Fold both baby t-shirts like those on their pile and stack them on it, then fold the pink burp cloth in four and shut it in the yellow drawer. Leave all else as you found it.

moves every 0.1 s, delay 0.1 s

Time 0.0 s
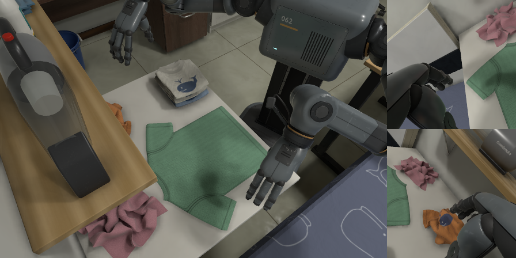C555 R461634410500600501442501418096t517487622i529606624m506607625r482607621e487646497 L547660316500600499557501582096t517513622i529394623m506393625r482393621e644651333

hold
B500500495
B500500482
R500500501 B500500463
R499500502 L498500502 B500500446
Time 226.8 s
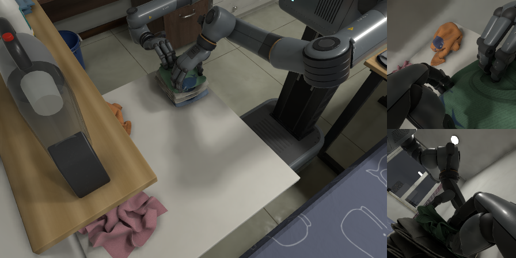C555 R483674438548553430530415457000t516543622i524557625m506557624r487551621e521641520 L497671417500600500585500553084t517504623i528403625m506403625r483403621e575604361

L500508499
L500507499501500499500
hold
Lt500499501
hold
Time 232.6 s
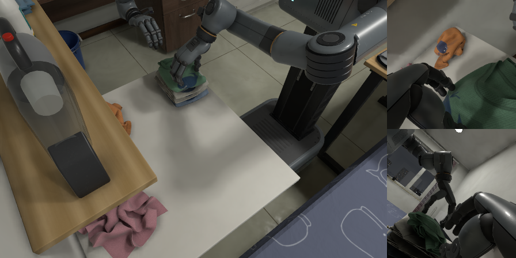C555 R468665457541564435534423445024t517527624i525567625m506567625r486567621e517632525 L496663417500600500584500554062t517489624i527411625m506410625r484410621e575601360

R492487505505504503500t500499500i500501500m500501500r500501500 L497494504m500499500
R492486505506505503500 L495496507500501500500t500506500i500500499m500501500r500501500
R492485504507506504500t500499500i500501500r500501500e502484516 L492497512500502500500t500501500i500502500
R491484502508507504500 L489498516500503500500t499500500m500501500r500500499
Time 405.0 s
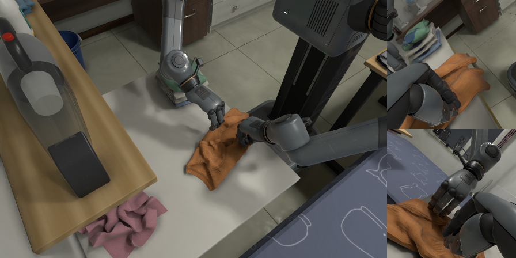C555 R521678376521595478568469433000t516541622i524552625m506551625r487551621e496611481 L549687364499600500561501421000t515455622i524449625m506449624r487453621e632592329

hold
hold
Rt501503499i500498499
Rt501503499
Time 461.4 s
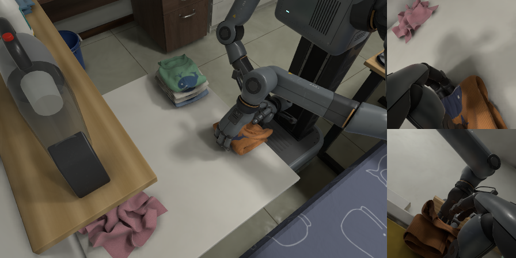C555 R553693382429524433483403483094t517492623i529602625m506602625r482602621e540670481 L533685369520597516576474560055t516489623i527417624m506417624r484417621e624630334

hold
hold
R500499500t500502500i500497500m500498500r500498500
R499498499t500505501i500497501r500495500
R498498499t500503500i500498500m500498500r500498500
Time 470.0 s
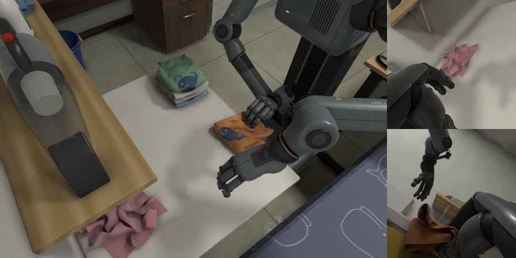C555 R552691382431531434478405479011t517525626i524550623m506554623r487554622e537669483 L531656316493600498596507527079t517501623i528405625m506405624r483406621e648607331

R503495504
R504494504i499492496
R504494505
Rm500496498
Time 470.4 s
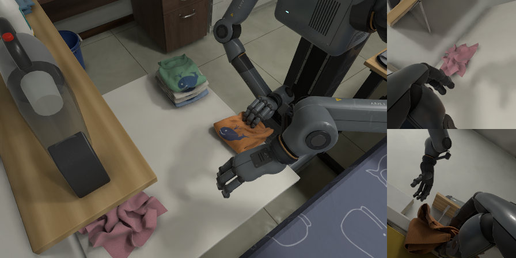C555 R552691382431531434478405479011t517525626i524550623m506554623r487554622e537669483 L531656316494600498596507527079t517501623i528405625m506405624r483406621e648607331

R504495504
Rm500495498
hold
hold
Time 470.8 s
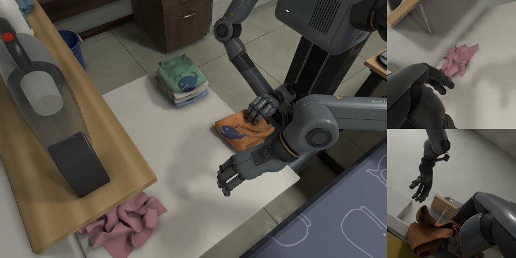C555 R554689383431530434478405479003t516535624i524554624m506555624r487552621e537669483 L531656317493600498596507527079t517501623i528405625m506405624r483406621e648607331

R500500501
hold
hold
hold
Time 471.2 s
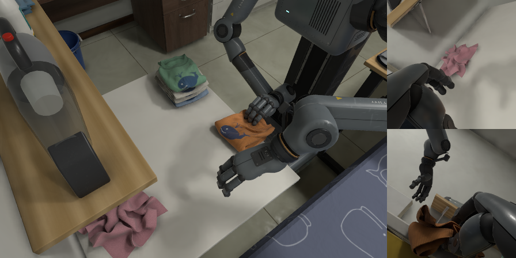C555 R554689383431530434478405479003t516535624i524554624m506555624r487552621e537669483 L531656317493600498596507527079t517501623i528405625m506405624r483406621e648607331

hold
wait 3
R499491499501499499500
R498482499502499498500
R496477499503498497500
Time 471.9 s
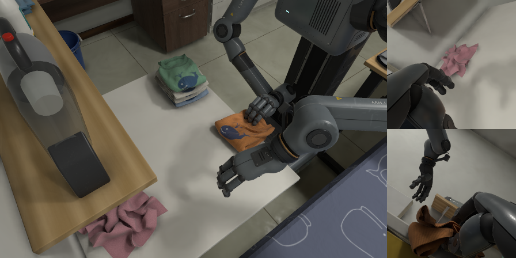C555 R553688383431531434478405478003t516535624i524554624m506555624r487552621e536669484 L531656316493600498596507527079t517501623i528405625m506405624r483406621e648607331

R495477498504497496500
R494477498505497495500
R493476497505496495500e483489506
R490475496506494494500e480486506
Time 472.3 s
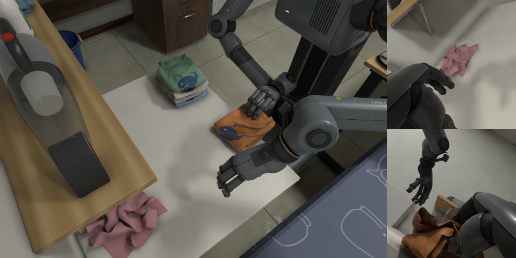C555 R552680382435537434474407473003t516535624i524554624m506556624r487552621e531666487 L531656317493600498596507527079t517501623i528405625m506405624r483406621e648607331

R488475495507493494500e480485509
R488476495508493494500e480484510
R487476496508492494500
R487477497508491494500
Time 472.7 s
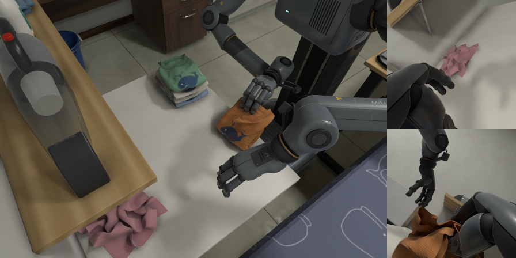C555 R548670380445550433469413461003t516535624i524554624m506556624r487551621e522660490 L531656316493600498596507527079t517501623i528405625m506405624r483406621e648607331

R486477497507490495500
R485478498507489496500
R484479499507488496500
R483480500506488497500e477465518
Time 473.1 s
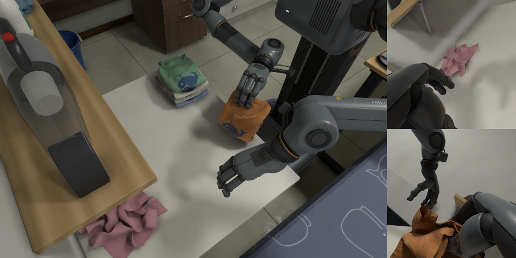C555 R541659378461563433469422445003t516535624i524554624m506556624r487551621e514650496 L531656317493600498596507527079t517501623i528405625m506405624r483406621e648607331

R483481501506487497500
R483481502506487497500
R484482504506487498500
R484483505506487499500
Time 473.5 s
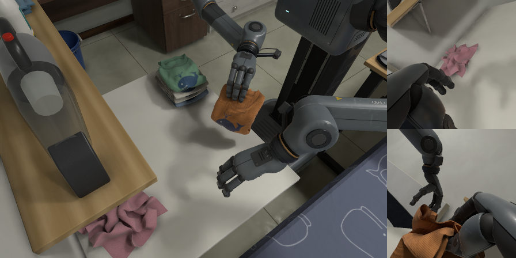C555 R534651379477571434477430433003t516535624i524554624m506556624r487551621e505635504 L531656317493600498596507527079t517501623i528405625m506405624r483406621e648607331

R485484505506487499500
R486484506506487499500
R486485507506487499500
R485486509505487499500
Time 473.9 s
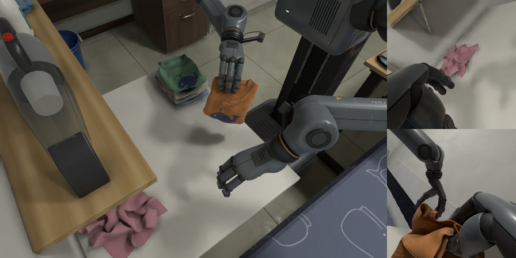C555 R528644381491577437490436423003t516535624i524554624m506556624r487551621e502619513 L531656317493600498596507527079t517501623i528405625m506405624r483406621e648607331

R485488510505488500500
R486488510505489500500
R487489510504489500500r500499500
R487490511504489500500
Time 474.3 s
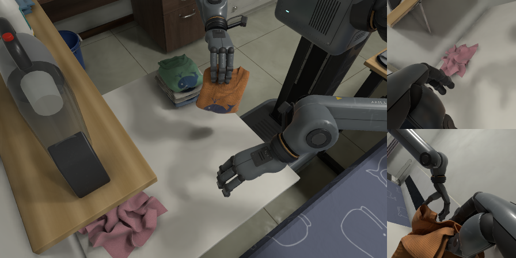C555 R522639385502582443504443418003t516536624i524554624m506556624r487551621e502603519 L531656317493600498596507527079t517501623i528405625m506405624r483406621e648607331

R487491512504490501500
R487491511503490501500
R489492511503491500500
R490493511503492500500
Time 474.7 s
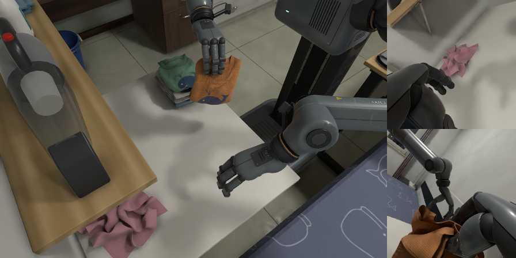C555 R518635389509584447516446417003t516536624i524554624m506556624r487551621e504591521 L531656317493600498596507527079t517501623i528405625m506405624r483406621e648607331

R491494510503493501500
R495497506502495501500
hold
hold
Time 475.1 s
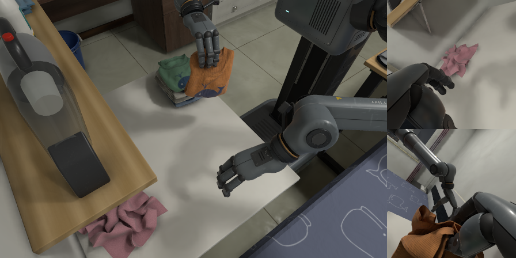C555 R514633394514586452526450418003t516536624i524554624m506556624r487551621e506585522 L531656317493600498596507527079t517501623i528405625m506405624r483406621e648607331

hold
hold
hold
hold
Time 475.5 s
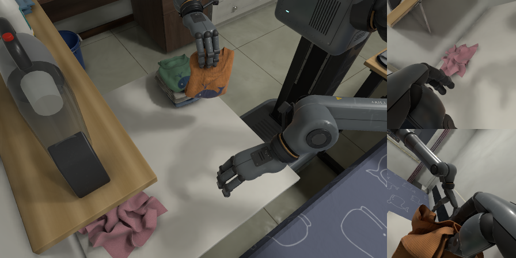C555 R514633394514587452526450418003t516536624i524554624m506556624r487551621e506585522 L531656317493600498596507527079t517501623i528405625m506405624r483406621e648607331

hold
hold
hold
hold
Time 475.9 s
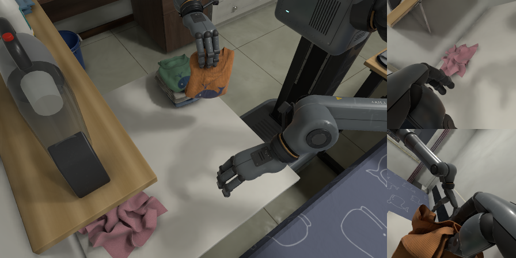C555 R514633394514587452526450418003t516536624i524554624m506556624r487551621e506585521 L531656317493600498596507527079t517501623i528405625m506405624r483406621e648607331

hold
hold
hold
hold
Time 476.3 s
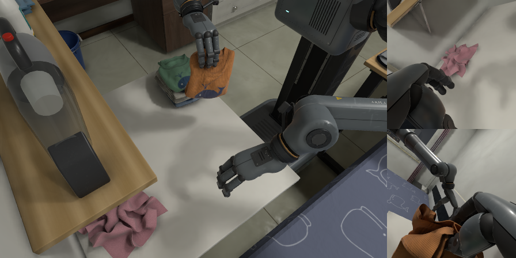C555 R514633394514587452526450418003t516536624i524554624m506556624r487551621e506585521 L531656317493600498596507527079t517501623i528405625m506405624r483406621e648607331

hold
hold
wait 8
R497498505501497500500 L499500502
R493496509501495500500 L497499504500501500500
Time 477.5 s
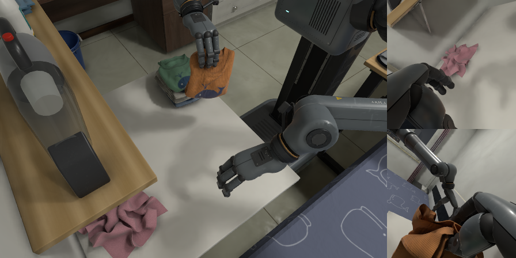C555 R514633394514587452526450418003t516536624i524554624m506556624r487551621e506585521 L531656317493600498596507527079t517501623i528405625m506405624r483406621e648607331

R491495512501493500500 L496499505
R490496513501493500500 L496499506
R490497514501492501500i499487495 L496499506
R490498515501491501500 L496498506500501500500
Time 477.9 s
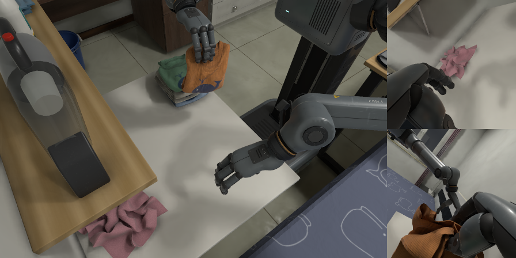C555 R510631399519587455534451420003t516536624i524554624m506556624r487551621e507583523 L530655318493600498596507526079t517501623i528405625m506405624r483406621e647607330

R490498515501491500500 L496498506
R489498516501491500500 L496499506500502500500
R489499516501490501500 L496499507
R489500516501490501500 L496499507500501500500
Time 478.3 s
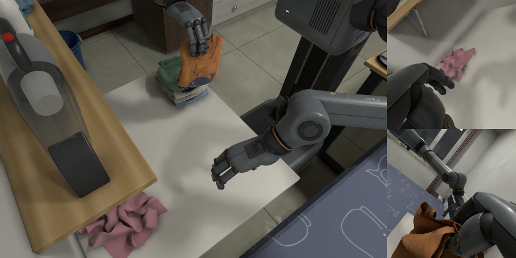C555 R506630406524588458545452424003t516536624i524555625m506556624r487551621e507583524 L528655321493600498597507524079t517501623i528405625m506405624r483406621e646608330

R490501517501489500500 L495498507500502500500
R490502518501489500500 L495498506
R491505516502489501500 L496498506500502500500
R492507514501490501500 L496499506500502500500
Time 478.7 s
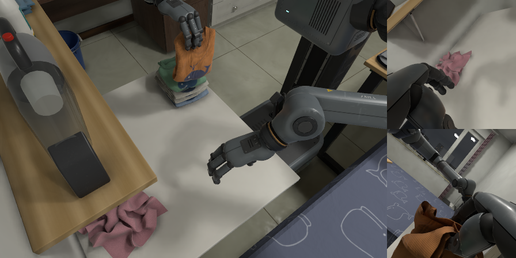C555 R502631413529588463556453432003t517537624i524555625m506556624r487551621e507584523 L526654324493600499597507522079t517501623i528405625m506405624r483406621e644609330

R495507511501493500500 L497499505
R496508507501497500500 L498499503500501500500
R498510504 L499499502
R499511502
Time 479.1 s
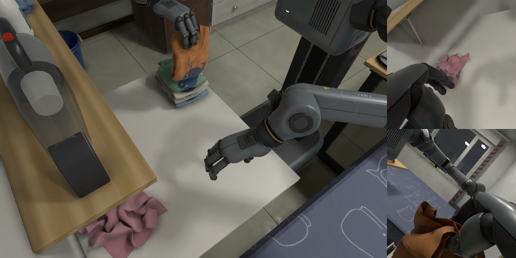C555 R499634418532589468563455437003t517537624i524555625m506556624r487551621e506585521 L524654326493600499598507520079t517501623i528405625m506405624r483406621e642609330

R499512501 L500500501
R499511501
R500506500
hold
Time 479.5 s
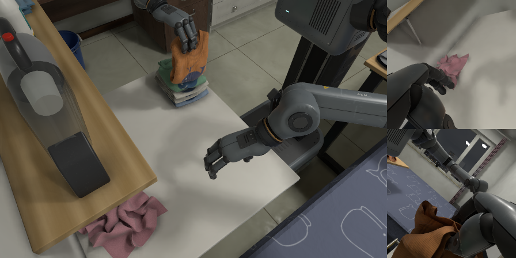C555 R499639419532589468564455437003t517537624i524555625m506556624r487551621e505586521 L524654326493600499598507520079t517501623i528405625m506405624r483406621e642610330

L500500500
hold
R500500501
hold
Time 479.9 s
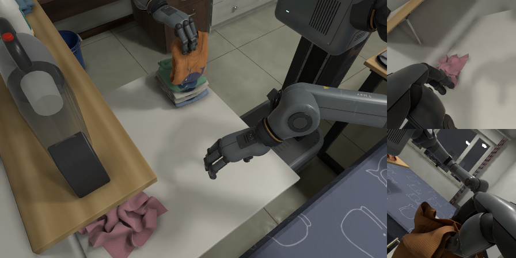C555 R499639419532589468563455437003t517537624i524555625m506556624r487551621e505587521 L524654326493600499598507520079t517501623i528405625m506405624r483406621e642610330

hold
hold
hold
R501501498
R502503496
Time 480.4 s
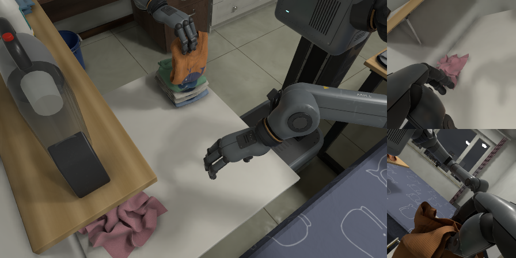C555 R499639419532589468563455437003t517537624i524555625m506556624r487551621e505587521 L524654326493600499598507520079t517501623i528405625m506405624r483406621e642610330

R502505497
R500505499
R499505501499500499500
R497506504497500498500
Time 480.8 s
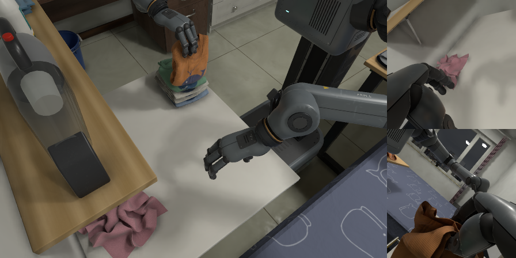C555 R499641418532589468563455437003t517537624i524555625m506556624r487551621e504587520 L524654326493600499598507520079t517501623i528405625m506405624r483406621e642610330

R493507509495501496500
R490507513493502494500
R487508516492503492500
R487509518491503491500
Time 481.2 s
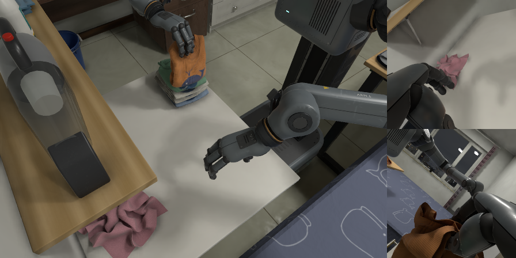C555 R496644422538584460559445440003t517537624i524555625m506556624r487551621e505590522 L524654326493600499598507520079t517501623i528405625m506405624r483406621e642610330

R488510517491502492500
R489511515492502493500
R490512513493503494500
R491514512494503494500
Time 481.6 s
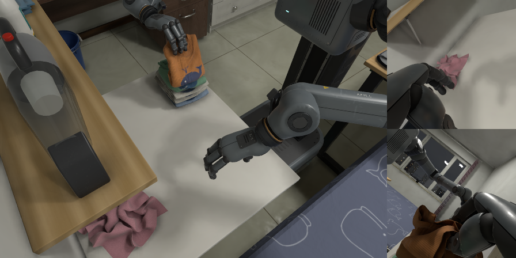C555 R491648429545573448549431446002t517537624i524556625m506556624r487551621e505595525 L524654326493600499598507520079t517501623i528405625m506405624r483406621e642610330

R491515512494503494500
R492516511494503495500
R493516509495503496500e498509497
R495515507495502496500
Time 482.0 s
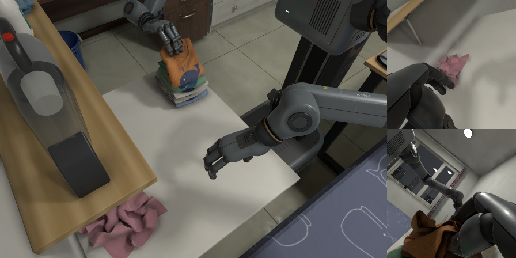C555 R487655433548564440541423451002t517537624i524556625m506557624r487551621e505600525 L524654326493600499598507520079t517501623i528405625m506405624r483406621e642610330

R496514506496502497500
R496514506496503497500
R496512505496503497500
R497512504497502498500t503525490
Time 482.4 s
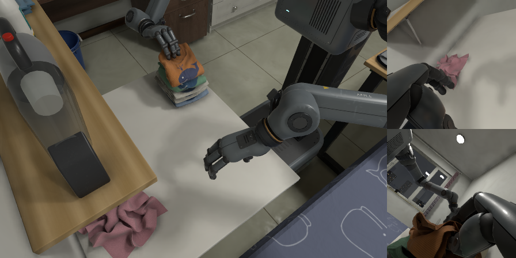C555 R485661436549557434535418455002t516538624i524556625m506557625r487551621e504605524 L524654326493600499598507520079t517501623i528405625m506405624r483406621e642609330

R498511503498501498500
R499510502498501498500
R499506501
hold
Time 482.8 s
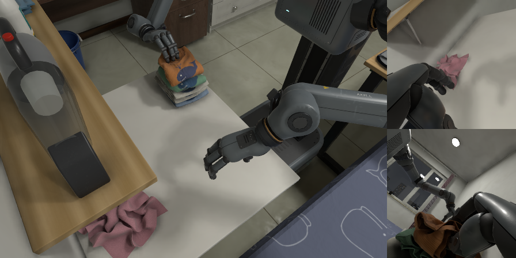C555 R485665437549553431531415457002t516538624i524556625m506557625r487551621e504609523 L524654326493600499598507520079t517501623i528405625m506405624r483406621e642609330

hold
hold
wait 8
L499497510500499500500r500499500
L497494521500498500500t500501500i500499500m500499500
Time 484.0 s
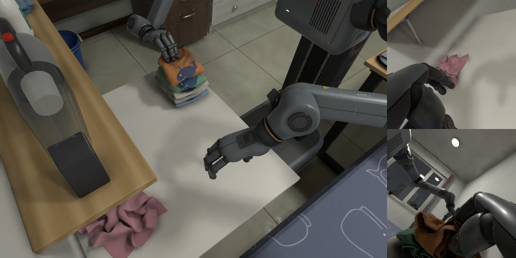C555 R485665437549553431532415457002t516538624i524556625m506557625r487551621e504609522 L524654326493600499598507520079t517501623i528405625m506405624r483406621e642609330

L495492527500498500500
L495493528500498500500r500499499
L495493529500497500500
L494493531500497500500i500499500m500499500r500499500
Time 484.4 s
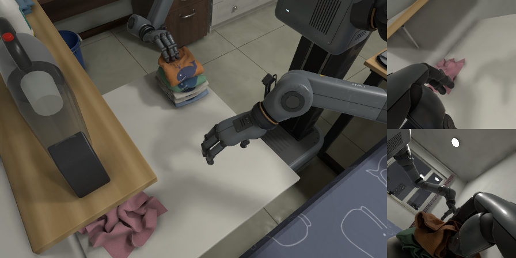C555 R485665437549553431532415457002t516538624i524556625m506557625r487551621e504609522 L522651337493600498597507523081t516502623i528405625m506404624r483405621e640610330

L494493533500497500500
L493493534500497500500t500501500
L493494535500497500500
L492495536500497500500r500499500e477504501
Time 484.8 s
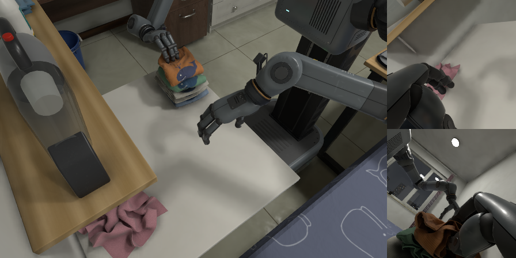C555 R485665437549553431532415457002t516538624i524556625m506557625r487551621e504609522 L520648351493600498596507528082t516503623i528404625m506404624r483404621e633613330

L491495537500496500500
L490496537500496500500
L489497538500496500500
L489499538500496500500
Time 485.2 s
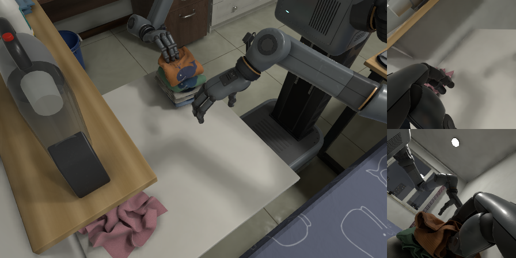C555 R485665437549553431532415457002t516538624i524556625m506557625r487551621e504610523 L516646366493600498594507533083t516503623i528404625m506404624r483403621e621616331

L488500539500496499500
L486500541500496499500
L484501544501495499500e458502519
L483503546501495498500e456501524
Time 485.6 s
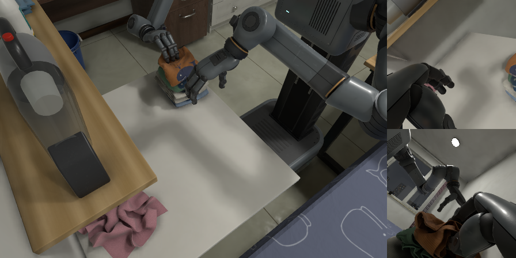C555 R485665437549553431532415457002t516538624i524556625m506557625r487551621e504610523 L511646381494600497592506538083t516503623i528404625m506404624r483403621e605619336

L482504545501495498500e457499527
L482504543501495498500
L484505538501496498500
L487506533501497498500
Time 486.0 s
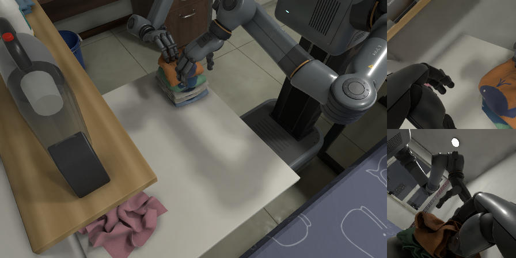C555 R485665437549553431532415457002t516538624i524556625m506557625r487551621e504610523 L503647401497600498589504545083t516503623i528404625m506404624r483403621e586618348

L490506525501497499500
L492507518501497499500
L495508511
L498509507
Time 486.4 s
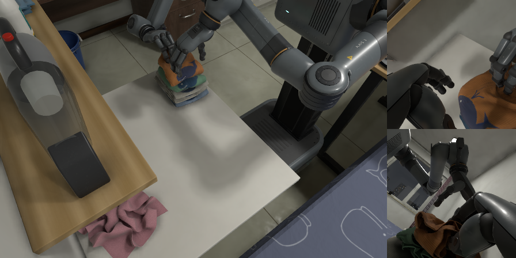C555 R485665437549553431532415457002t516538624i524556625m506557625r487551621e504610523 L498650415500600500586500551083t516503623i528404625m506404624r483403621e577619357

L499511504
L499513503500499500500
L499514502
L499514502
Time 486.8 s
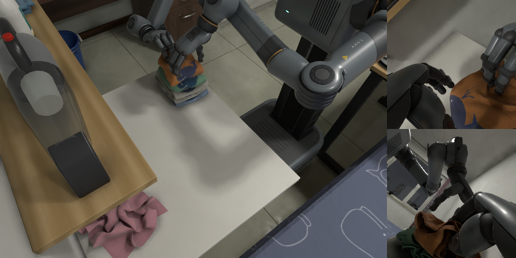C555 R485665437549553431532415457002t516538624i524556625m506557625r487551621e504610523 L497655417500600500586500551083t516503623i528404625m506404624r483403621e576621360

L499515502
L500515502e501503500
Re500497499 L500514501
L500512500
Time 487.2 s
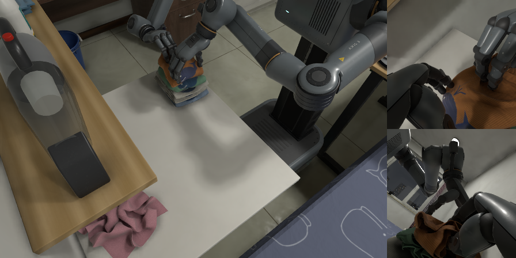C555 R485665437549553431531415457002t516538624i524556625m506557625r487551621e504610523 L496661418500600500586500552083t516503623i528404625m506404624r483403621e576624360

L500508500
hold
hold
Li500499500
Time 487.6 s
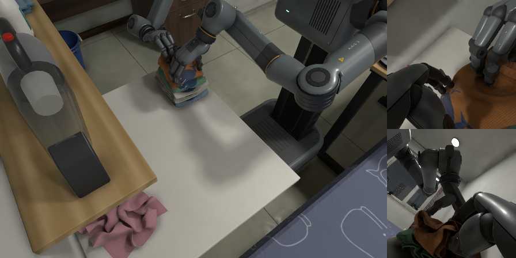C555 R485665437549553431531415457002t516538624i524556625m506557625r487551621e504609522 L496665418500600500586500552083t516503623i528404625m506404624r483403621e577624360

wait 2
L500503500t501500500
L500504500
Lt501500500
Lt501500500m500499500
Lt500500501i500501501
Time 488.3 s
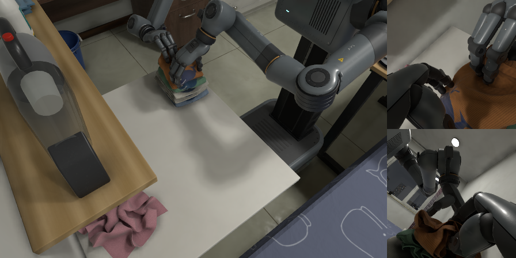C555 R485665437549553431532415457002t516538624i524556625m506557625r487551621e504609522 L496666418500600500586500552084t517503623i528403625m506403624r483403621e577625361

hold
hold
Lt500501500i500498500r500501500
Lt500497500i500501500m500502500r500505500
Lt500492501i500503500m500503500
